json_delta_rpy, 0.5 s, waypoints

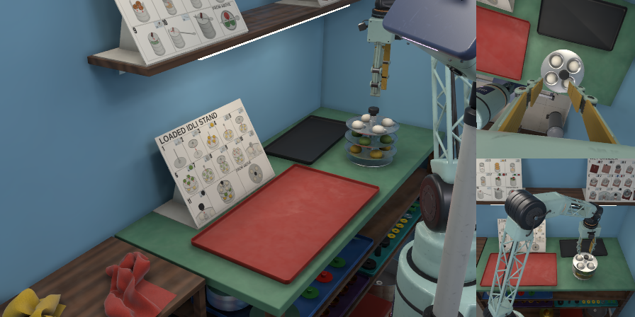R 433 -537 1115, 0 -1 -100, 9 -100 1, 71. Camera -175 1226 1715, 51 -74 -43, -83 -56 -2

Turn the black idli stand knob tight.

{"arm": {"position": {"x": -14.9, "y": 20.5, "z": 11.5}, "rotation": {"roll": 0.5, "pitch": 0.4, "yaw": 0.0}}}
